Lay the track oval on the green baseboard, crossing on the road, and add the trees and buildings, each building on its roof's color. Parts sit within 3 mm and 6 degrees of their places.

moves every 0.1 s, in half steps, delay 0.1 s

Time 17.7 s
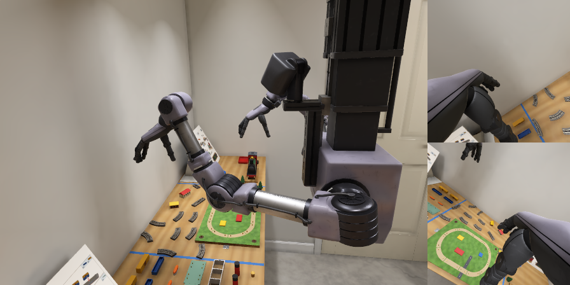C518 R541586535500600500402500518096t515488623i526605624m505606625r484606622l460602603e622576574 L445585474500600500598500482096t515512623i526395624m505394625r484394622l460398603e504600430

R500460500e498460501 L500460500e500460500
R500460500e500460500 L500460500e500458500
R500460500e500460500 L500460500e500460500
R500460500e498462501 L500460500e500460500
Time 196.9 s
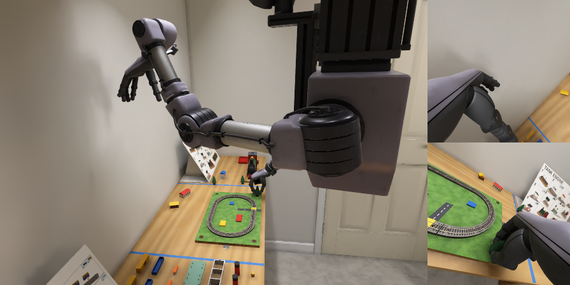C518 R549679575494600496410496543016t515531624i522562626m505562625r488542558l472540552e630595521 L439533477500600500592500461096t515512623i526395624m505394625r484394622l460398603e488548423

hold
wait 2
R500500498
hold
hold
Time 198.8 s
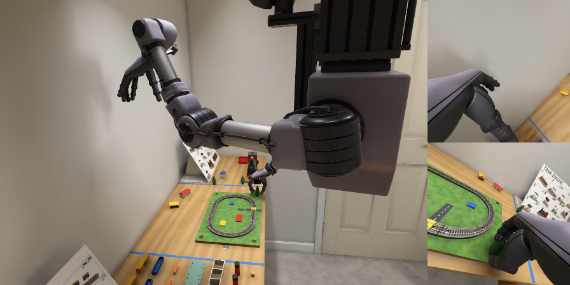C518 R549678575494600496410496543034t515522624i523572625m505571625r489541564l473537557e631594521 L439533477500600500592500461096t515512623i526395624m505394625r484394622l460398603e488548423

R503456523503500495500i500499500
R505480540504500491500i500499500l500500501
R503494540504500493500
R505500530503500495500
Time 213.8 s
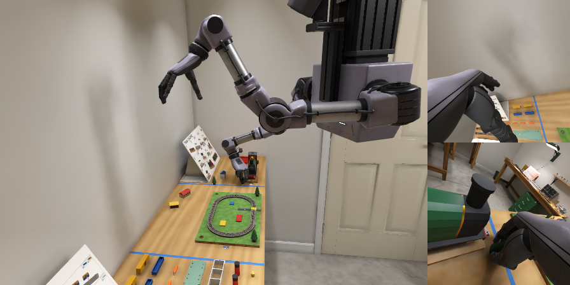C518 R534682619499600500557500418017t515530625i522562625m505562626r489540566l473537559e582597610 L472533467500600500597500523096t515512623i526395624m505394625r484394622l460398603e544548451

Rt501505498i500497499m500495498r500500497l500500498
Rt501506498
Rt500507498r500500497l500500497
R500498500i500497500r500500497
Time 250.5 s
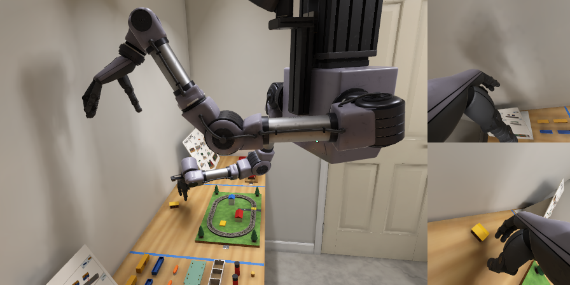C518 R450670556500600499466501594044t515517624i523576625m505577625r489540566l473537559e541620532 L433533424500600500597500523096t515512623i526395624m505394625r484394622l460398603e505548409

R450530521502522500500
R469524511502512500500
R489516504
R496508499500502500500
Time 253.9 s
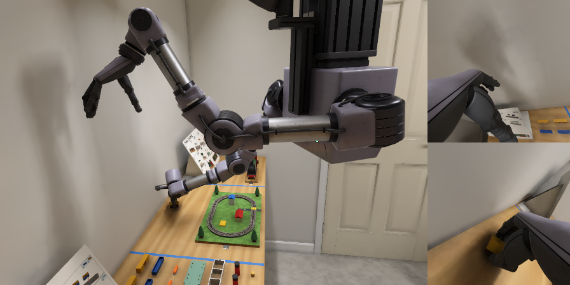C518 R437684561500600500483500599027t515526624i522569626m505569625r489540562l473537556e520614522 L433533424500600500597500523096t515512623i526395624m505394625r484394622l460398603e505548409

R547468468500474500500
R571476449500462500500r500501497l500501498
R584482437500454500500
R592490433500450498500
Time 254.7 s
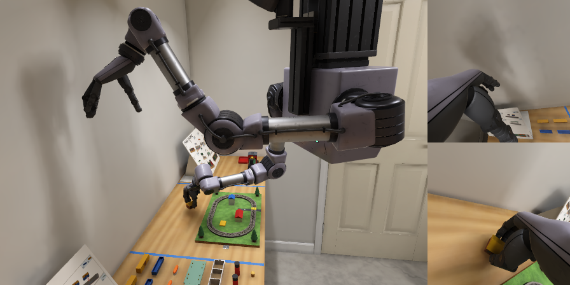C518 R465675540500600501434499575027t515526624i522569625m505569625r488542556l473539552e564624529 L433533424500600500597500523096t515512623i526395624m505394625r484394622l460398603e505548409

R590502433498450500500
R592506433498450500500
R589508434498450500500
R579512442498456500500
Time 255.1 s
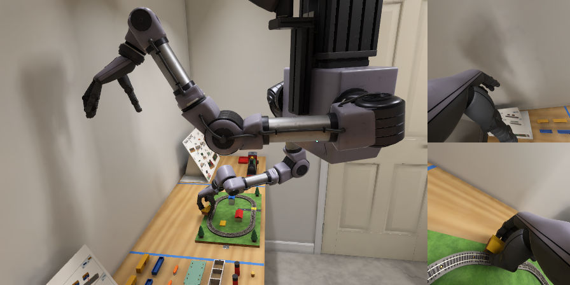C518 R485675526500600501412500547027t515526624i522569625m505569625r488543555l472540551e588622526 L433533424500600500597500523096t515512623i526395624m505394625r484394622l460398603e505548409

R567516452498464500500
R545518467498474500500
R529518480500484500500
R512512491500492500500
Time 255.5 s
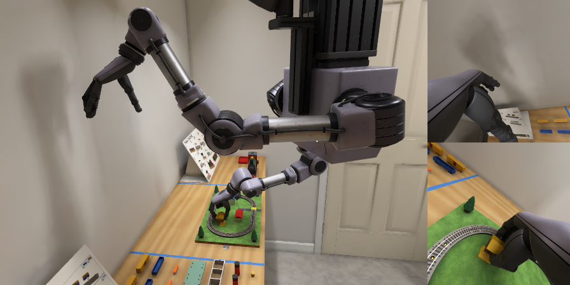C518 R499678516500600500402500521027t515526624i522569625m505569625r488543555l472540551e603617519 L433533424500600500597500523096t515512623i526395624m505394625r484394622l460398603e505548409

R503504497498498500500
hold
hold
R500504498502500499500
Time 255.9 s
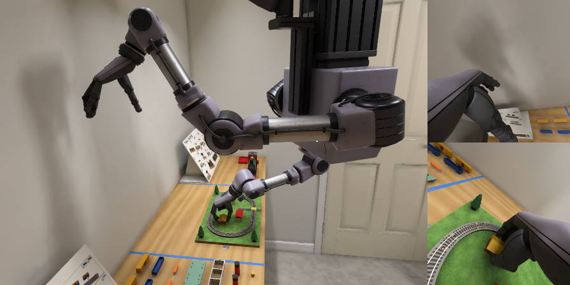C518 R500679514500600500402500518027t515526624i522569625m505569625r488543555l472540551e604616519 L433533424500600500597500523096t515512623i526395624m505394625r484394622l460398603e505548409

R501506496504500499500
R499508496
R500510500502500500500
R500510502
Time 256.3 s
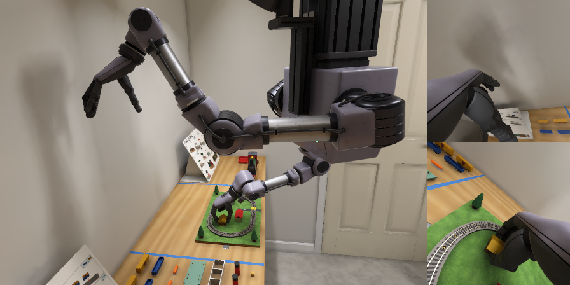C518 R500681514500600502402500518027t515526624i522569625m505569625r488543555l472540551e604617517 L433533424500600500597500523096t515512623i526395624m505394625r484394622l460398603e505548409

R500506500
R500502500
hold
hold
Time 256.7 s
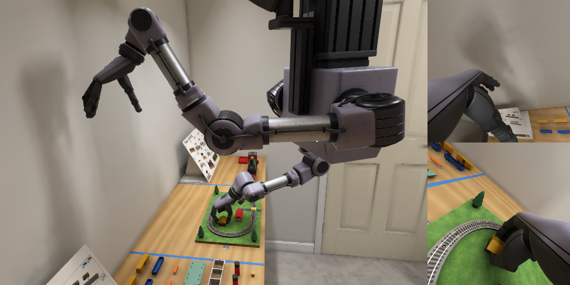C518 R500682514500600502402500518027t515526624i522568625m505569625r488543555l472540551e604617516 L433533424500600500597500523096t515512623i526395624m505394625r484394622l460398603e505548409

hold
Rt502510498i500495499m500495498
Rt501503500i500498500m500498500
Rt500499500i500501500m500501500
hold
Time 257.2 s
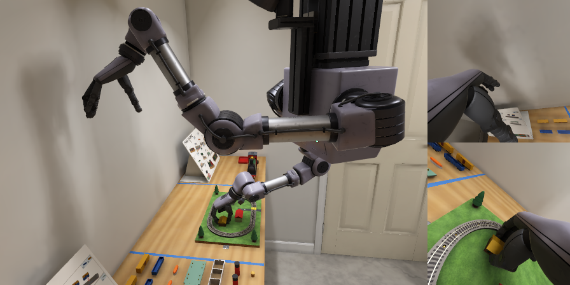C518 R500682514500600502402500518029t515525625i522569625m505569625r488543555l472540551e604617516 L433533424500600500597500523096t515512623i526395624m505394625r484394622l460398603e505548409

Ri500501500m500501500
R500498500t500499500i500501500m500501500
Rt500497500i500503500m500503500
R500498500t500493500i501506500m500506500r500499503l500499502
R500490500t500490500i501509500m500509500r500499505l501498505
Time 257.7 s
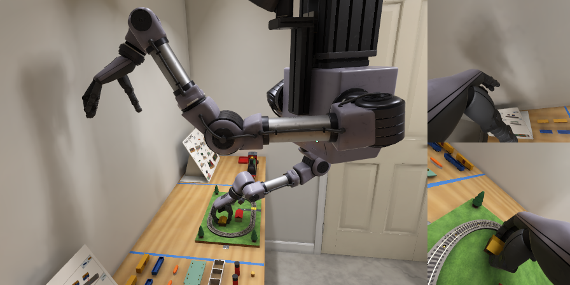C518 R500682514500600502402500518033t515523624i523571625m505571625r488543555l472540551e604617516 L433533424500600500597500523096t515512623i526395624m505394625r484394622l460398603e505548409

R502476500t500489500i501510500m500511500r500499505l501498505
R508458510t500492500i501508500r500499506l500499505
R514444520t500495500r500499505l500500504
R520428527498500500500r500499504
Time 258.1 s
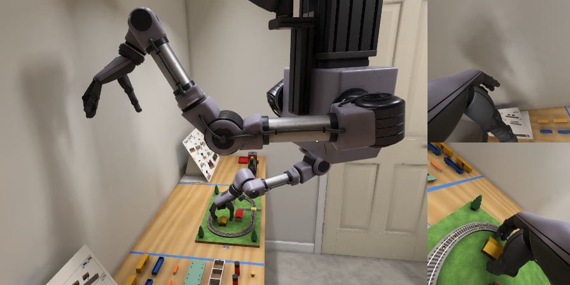C518 R501677515500600502402500518056t515512625i524583625m505583625r488541562l473538557e605616518 L433533424500600500597500523096t515512623i526395624m505394625r484394622l460398603e505548409

R526418531
R525422533498500500500
R520434529r500500501
R513454522498500500500
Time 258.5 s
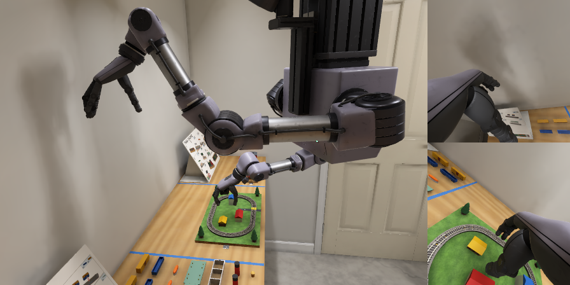C518 R506660521500600501402500518060t515509625i524584625m505584625r489540565l473538559e610608533 L433533424500600500597500523096t515512623i526395624m505394625r484394622l460398603e505548409

R509472512
R507486506
hold
hold
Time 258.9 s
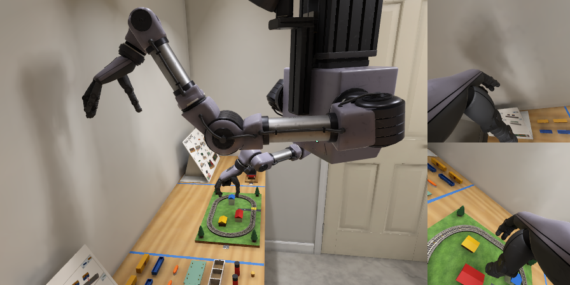C518 R509653524500600500402500518060t515509625i524584625m505584625r489540566l473538559e611601546 L433533424500600500597500523096t515512623i526395624m505394625r484394622l460398603e505548409

hold
hold
hold
hold
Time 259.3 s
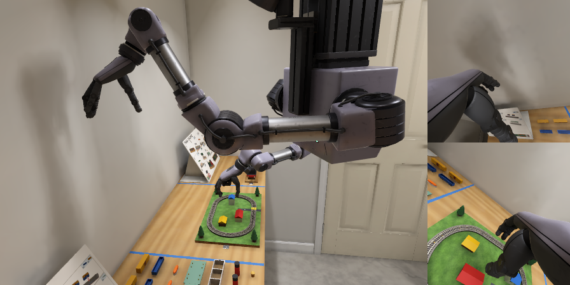C518 R509653524500600500402500518060t515509625i524584625m505584625r489540566l473538559e611601546 L433533424500600500597500523096t515512623i526395624m505394625r484394622l460398603e505548409

hold
hold
hold
hold
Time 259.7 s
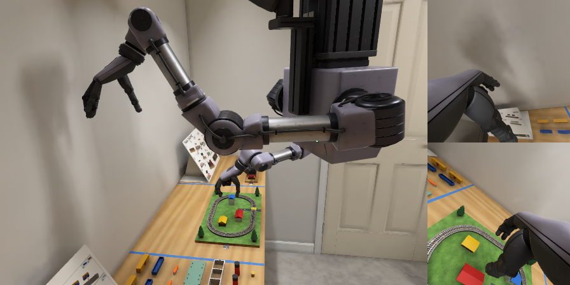C518 R509653524500600500402500518060t515509625i524584625m505584625r489540566l473538559e611601546 L433533424500600500597500523096t515512623i526395624m505394625r484394622l460398603e505548409

done
